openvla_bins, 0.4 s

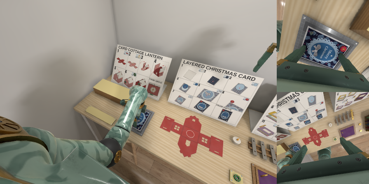R 462 -57 393, 0 70 72, 79 44 -43, 110. L -2 153 741, -1 70 72, 29 -68 67, 110. Base. Head 29 46. Camera 659, 0 -70 -72

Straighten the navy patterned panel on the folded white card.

128 128 128 128 128 128 255 128 129 129 128 119 119 255 128 128 128 128 128
